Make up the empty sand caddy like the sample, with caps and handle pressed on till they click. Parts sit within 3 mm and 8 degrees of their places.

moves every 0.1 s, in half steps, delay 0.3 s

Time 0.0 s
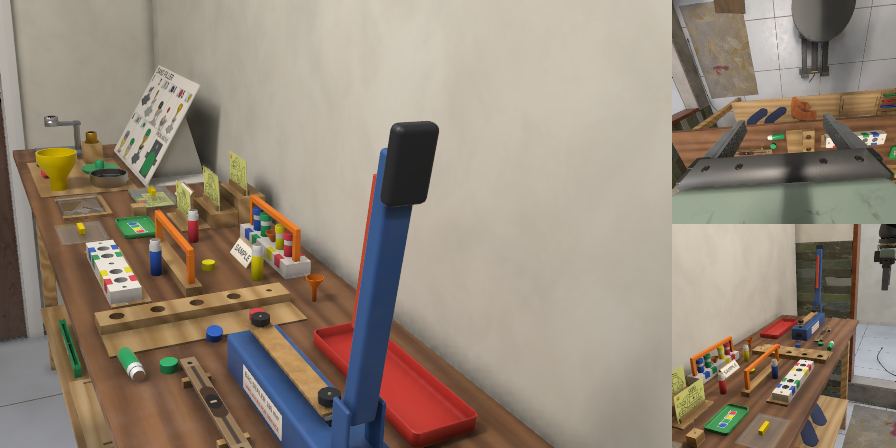C519 R385564456500600500454500589110e301476475

hold
B504500500
B513500500
B525500500
B537500500
B548500500
B556500500
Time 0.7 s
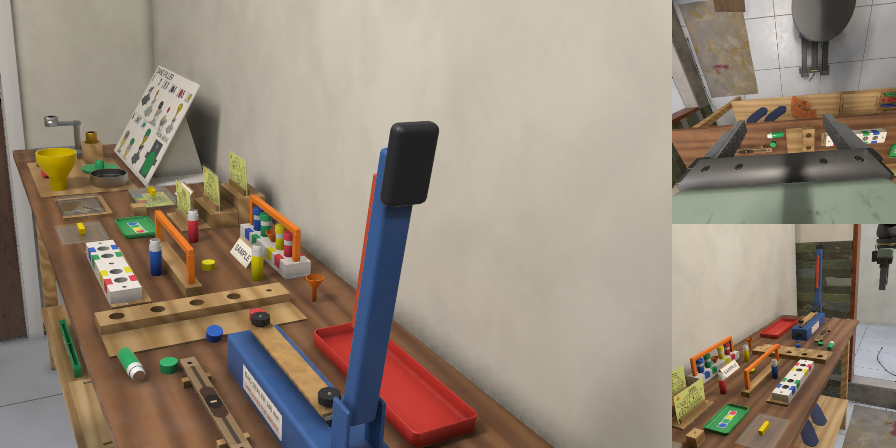C519 R388564458500600500454500589110e303476476

B561500501
B562500501
B561500500
B558500500
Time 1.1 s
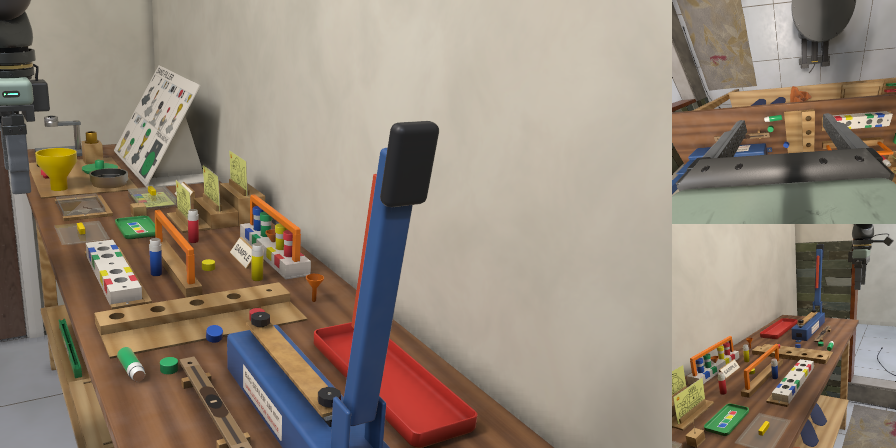C519 R407564468500600500454500589110e321476485

B553500500
B545500500
B534500500
B522500500
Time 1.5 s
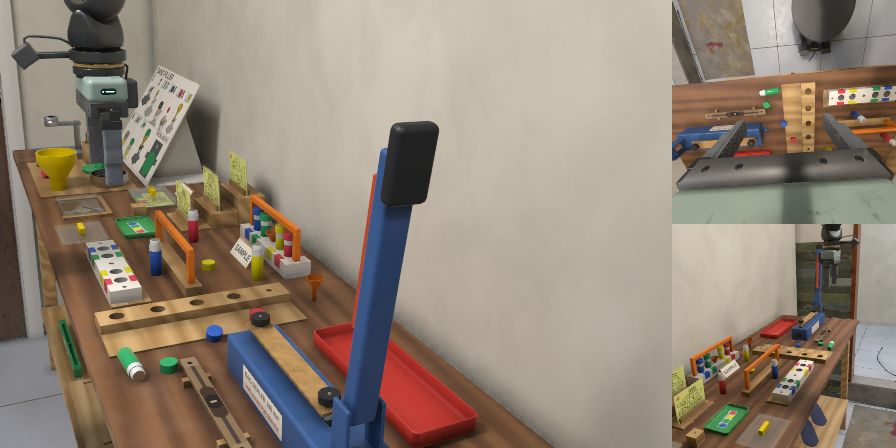C519 R431564481500600500453500588110e344476498

B510500500
hold
hold
hold
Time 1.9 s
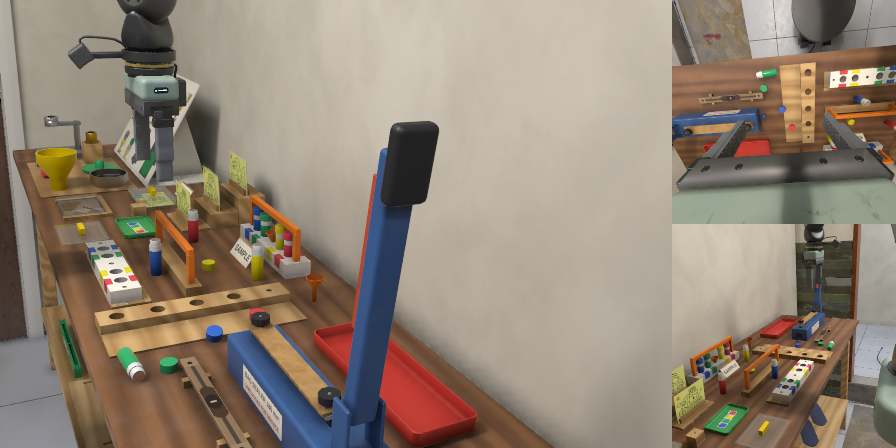C519 R443564487500600500453500588110e359476505

hold
hold
R498516492506486498460
R499532482512474497460
R499538478516470497460
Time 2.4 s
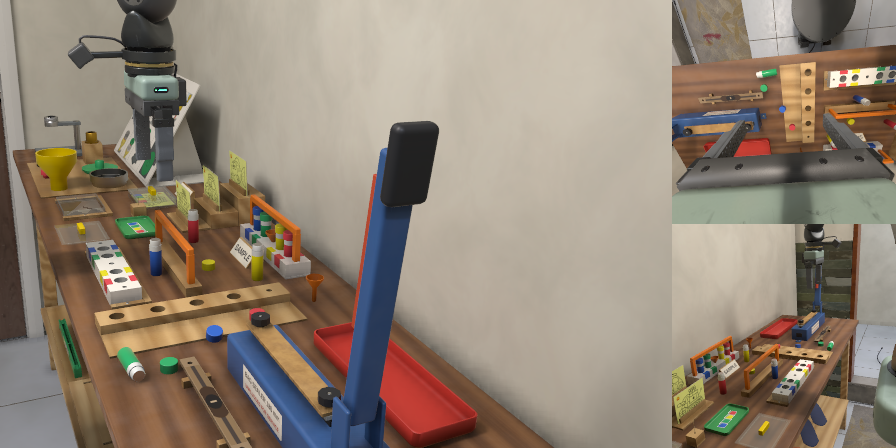C519 R443564487500600500453500588110e359476506

R499538480516468495463
R497538480514468495500
R497538480514468495500
R497538480516468497500
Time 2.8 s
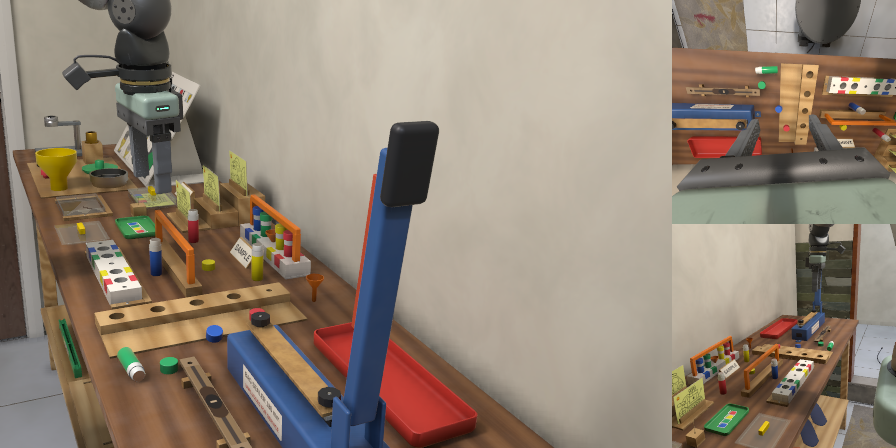C519 R442570484501600508440494580065e361477503

R497538478516468497500
R497536478514468495500
R497536480514470495500
R497538480516470497500
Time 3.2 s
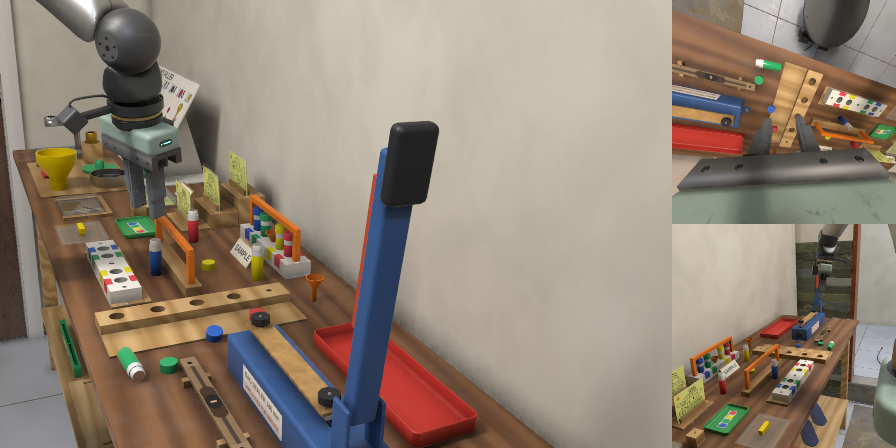C519 R442578479501598520422488562033e366480497

R497538480516468497500
R495538480514468495500
R495538482514468495500
R497540484516468497500
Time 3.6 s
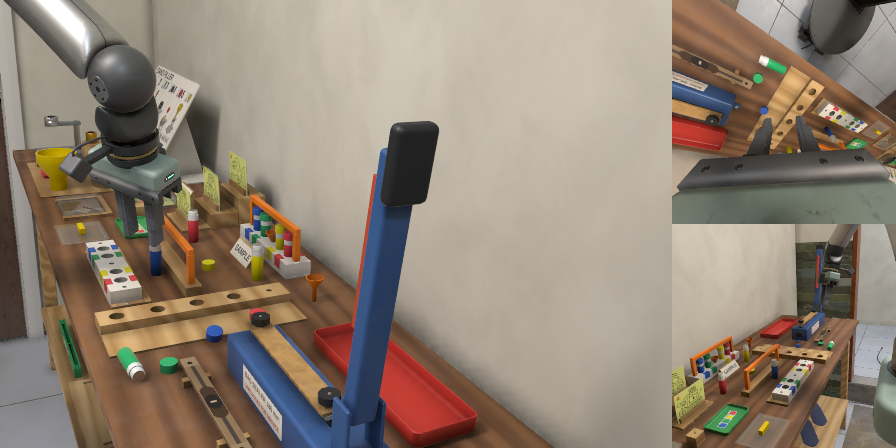C519 R441586475498595531410485540033e372484489

R497540484516468497500
R495540486514468495500
R494542490514470495500
R496542492514470497500
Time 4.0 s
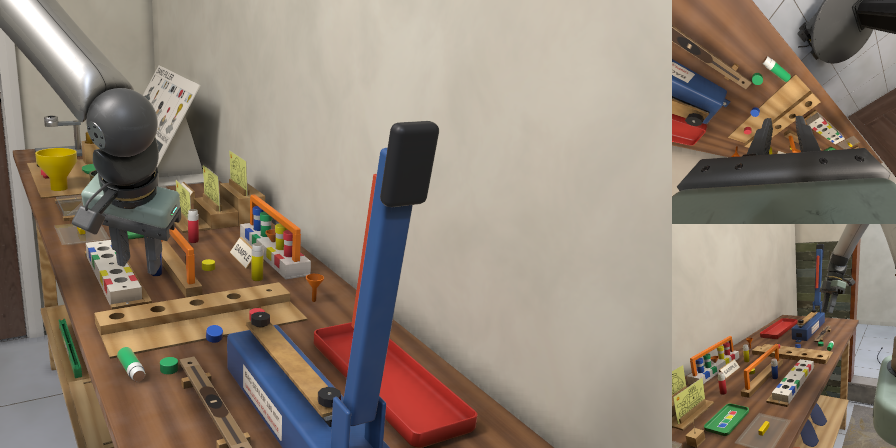C519 R440595471492591541402485514033e378491480

R496544492516468497500
R496544494516468495500
R496544496514470495500
R496542498514468497500
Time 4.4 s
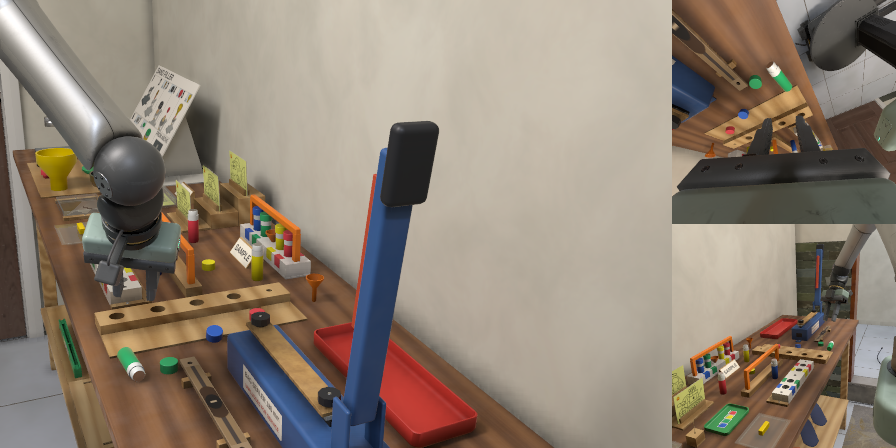C519 R439604468484586548401488489033e383500472

R496544498514468497500
R496542498514472497500
R496536500512476497500
R498520500508484498500
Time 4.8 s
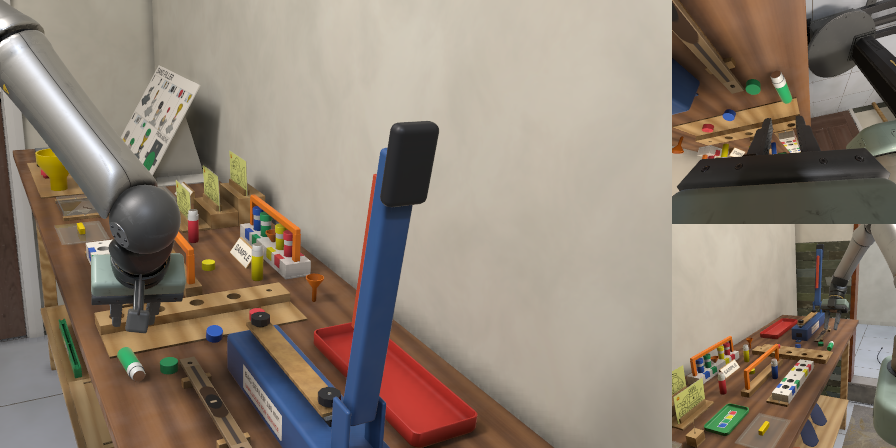C519 R438614467474581553407494464033e389510465

R500506500
hold
hold
R500516500
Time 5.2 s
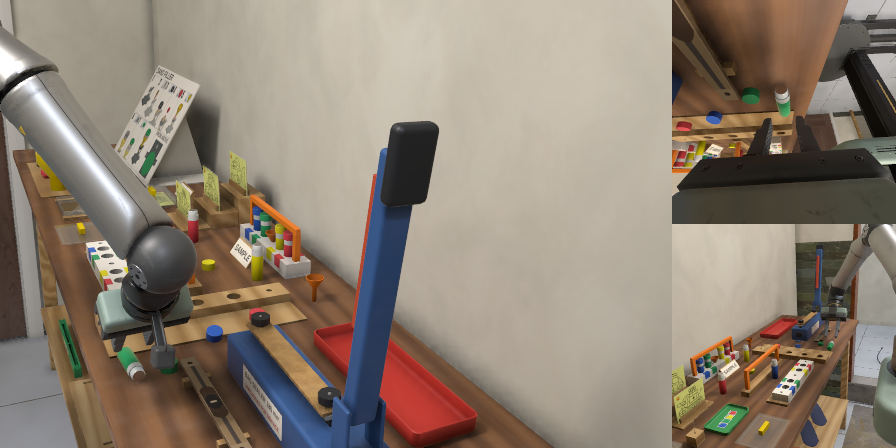C519 R438621467466576555415500448033e393518461

R500532498498500498500
R500538498
R500534500
R500528500
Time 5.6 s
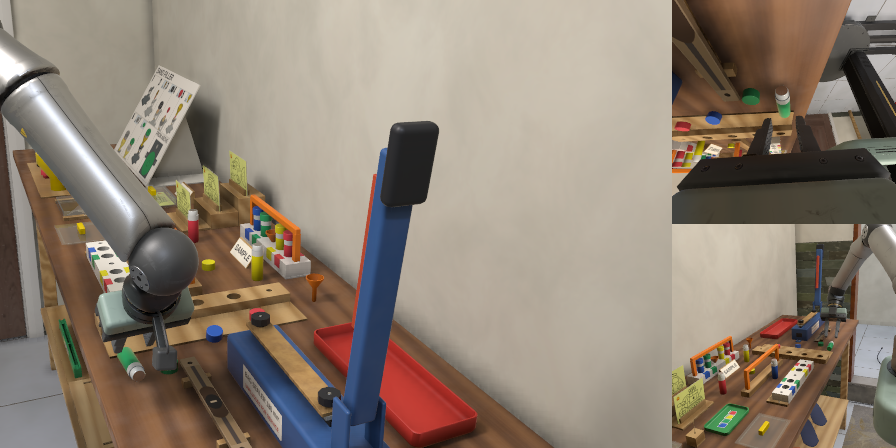C519 R438622467466576555415500447033e394520461

R500520500
R500510500
hold
hold
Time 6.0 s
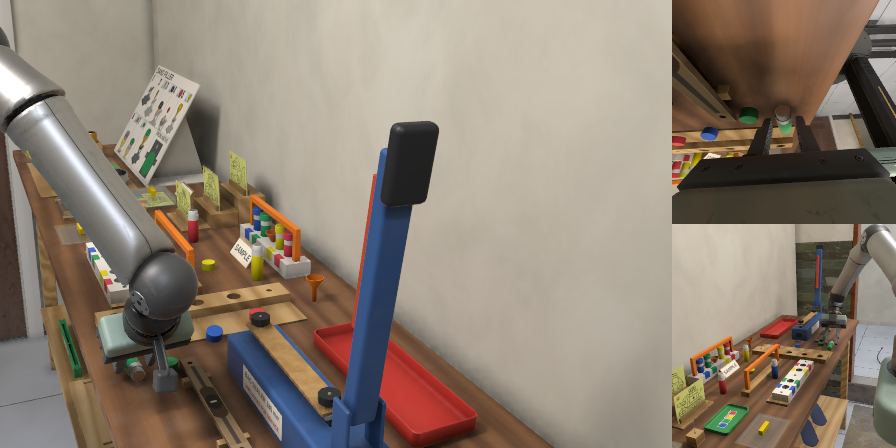C519 R438630467466577554415500447033e395524460

R500500500500500500483
hold
hold
hold
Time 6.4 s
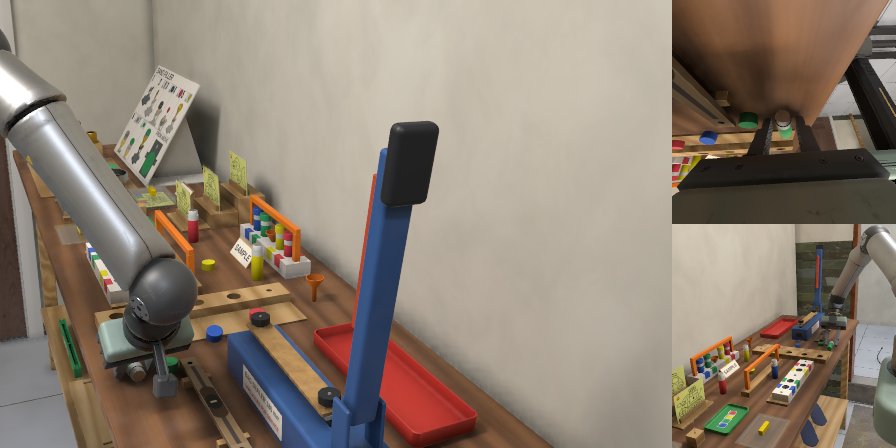C519 R438631467466577554415500447033e396525460

R500486500
R500464500500500500494
R498446508494500496500
R493438520482500491500
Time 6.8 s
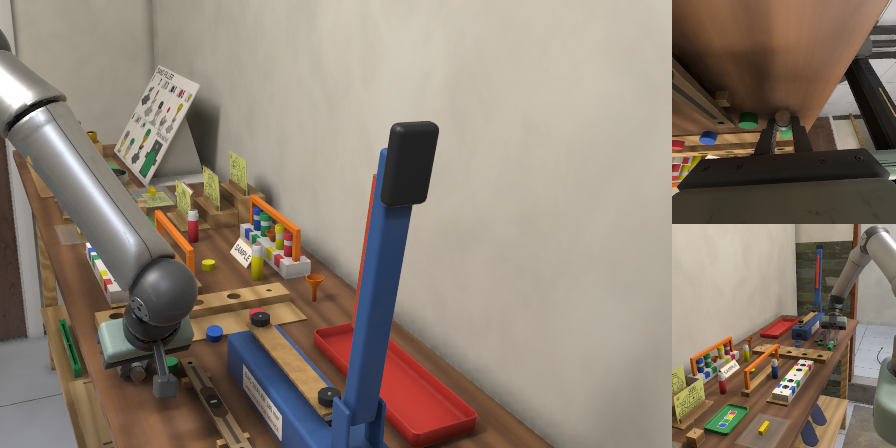C519 R438631467466577554415500447021e396525460

R484442539473500485500
R477456557469500483500e456398580
R471470567469502483500
R471482573469502483500
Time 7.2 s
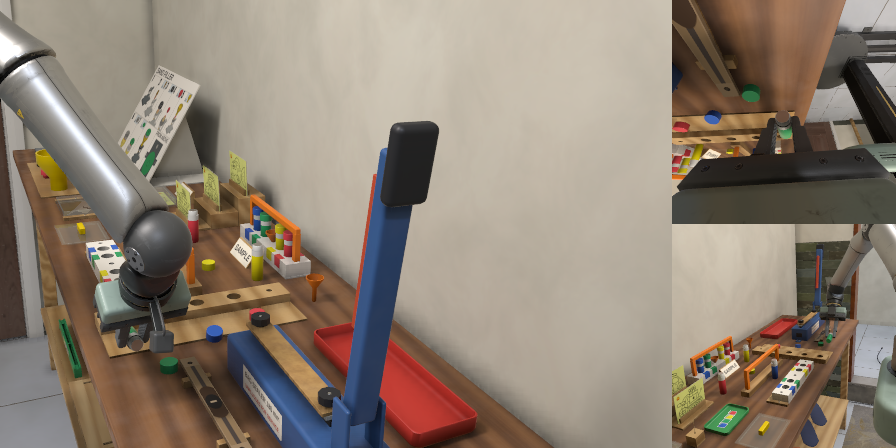C519 R437619470471583547415500448021e391514464

R469490575469500483500
R471494575469500483500
R471494575469502483500
R469494575469502483500
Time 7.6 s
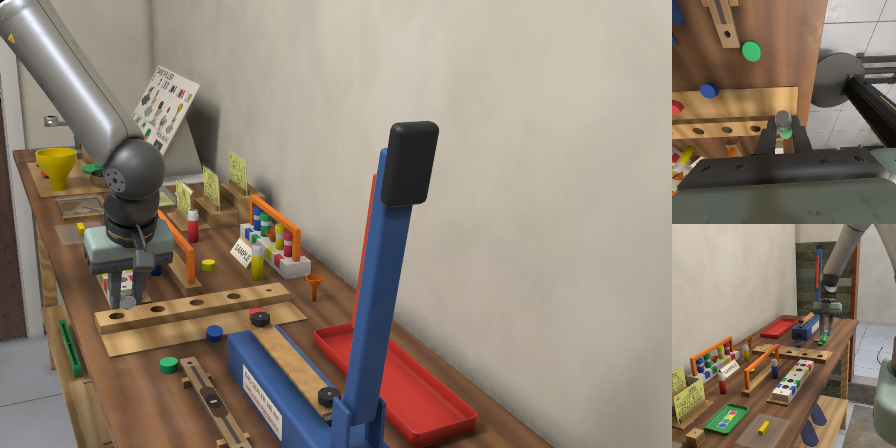C519 R430614485484595526414499449021e381493482

R469496575469500483500
R471496575469502483500
R471494577469502483500e462482582
R469494577469502483500e465488571
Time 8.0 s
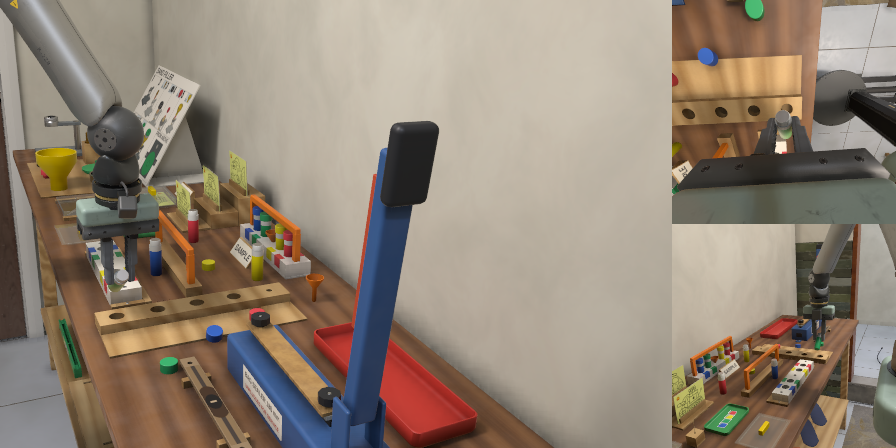C519 R424613501497600502414499450021e372483500

R469494575469502483500e471494571
R471492577469502483500
R471492577469502483500
R469494577469502483500
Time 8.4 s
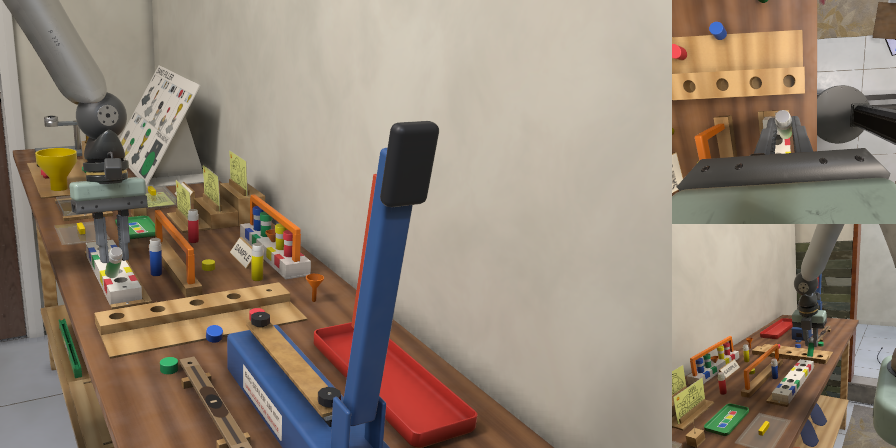C519 R417611518510597479413498451021e363479518

R469494577469502481500
R469494577469502481500
R471498577469502483500
R471504577471502483500
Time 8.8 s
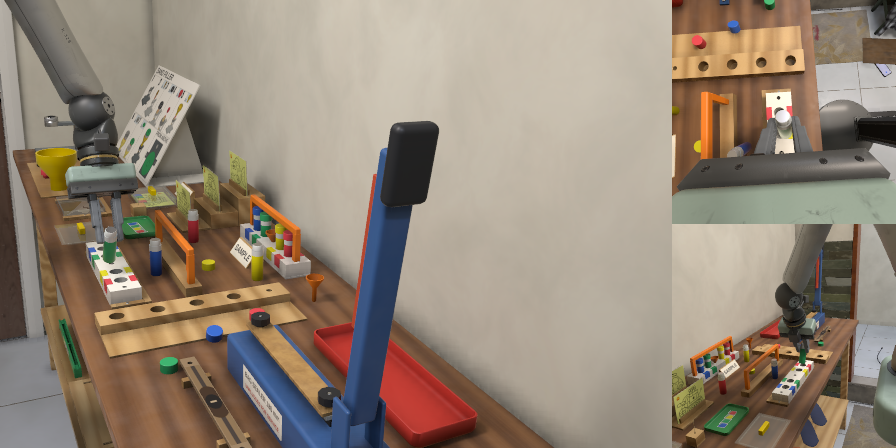C519 R410610535523587456412498452021e358480535

R473514565475502485500
R482522541480500489500
R491522520488500493500
hold
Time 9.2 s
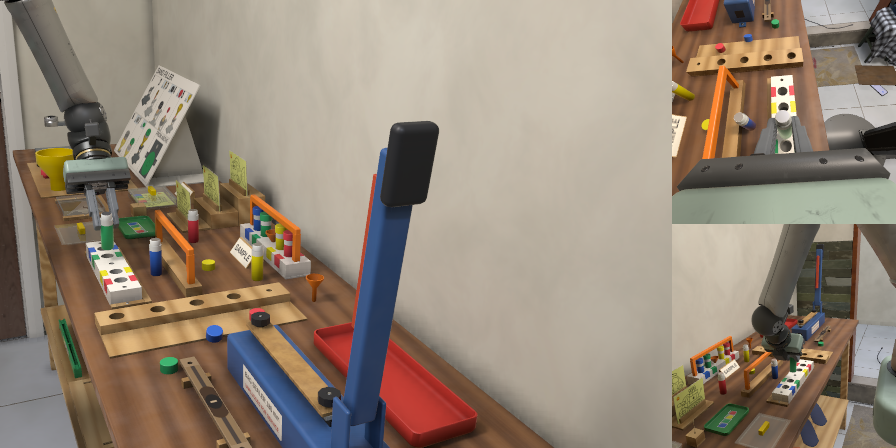C519 R403610552533571438412500453021e356487554

hold
R500500500500500500500
hold
hold
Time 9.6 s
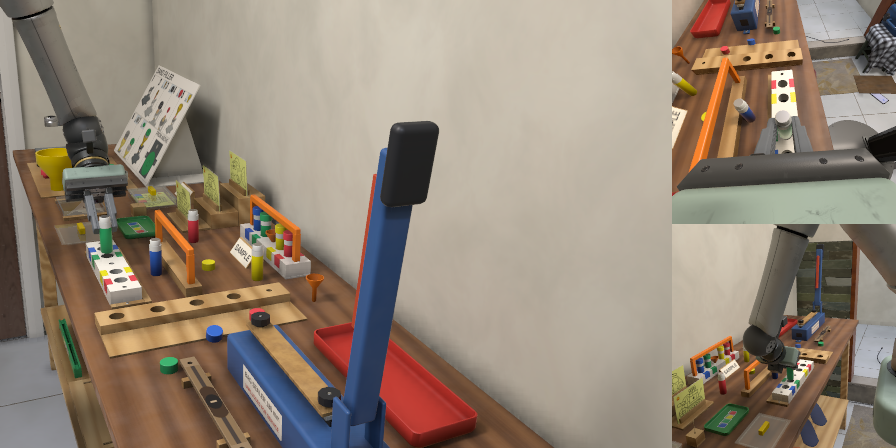C519 R402613555536564432412500453021e356494564

R502504500
R502508500
R500514500498500500500
R500518500
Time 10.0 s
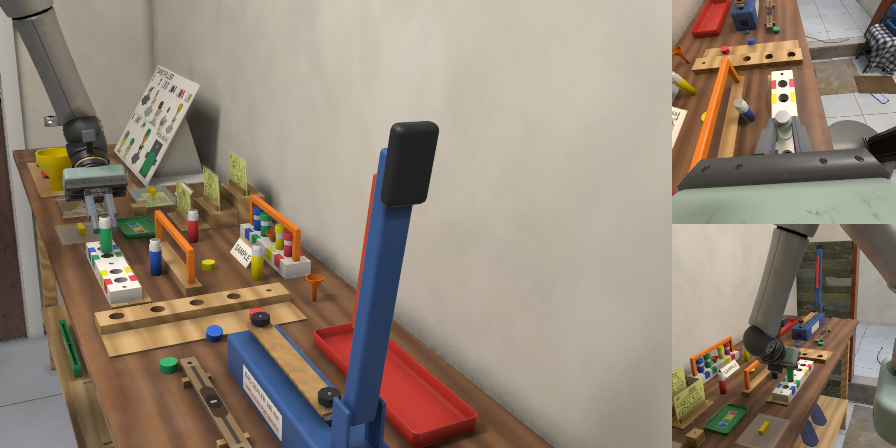C519 R402613555536564432412500453021e356494564

R500526500
R500532500
R500526500
R500514500
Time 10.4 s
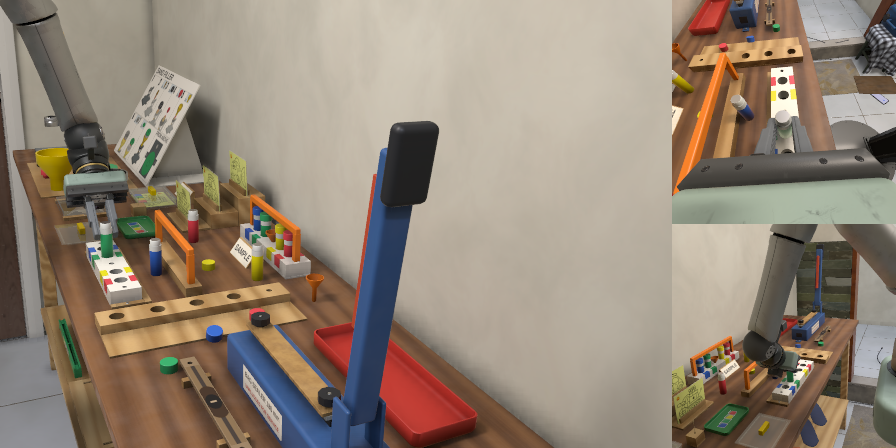C519 R402617556536564432412500453021e357497567

R500506500
hold
hold
R500500500500500500523
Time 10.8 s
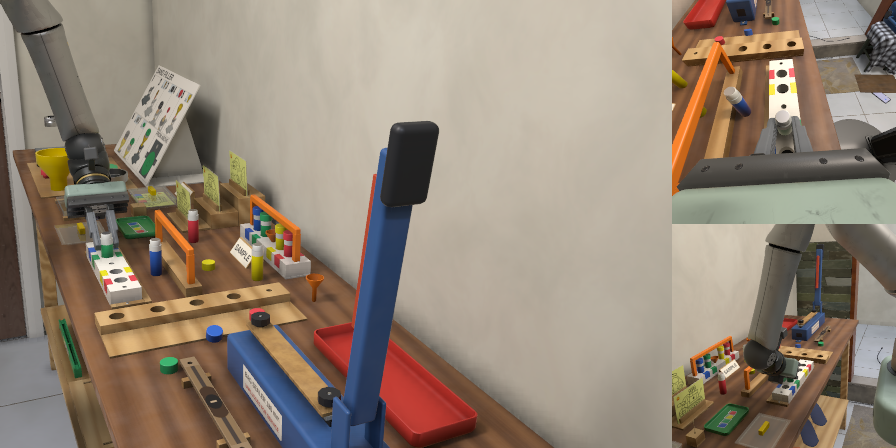C519 R402622555536564432412500453021e358500570

hold
hold
hold
R500488500
R500466500
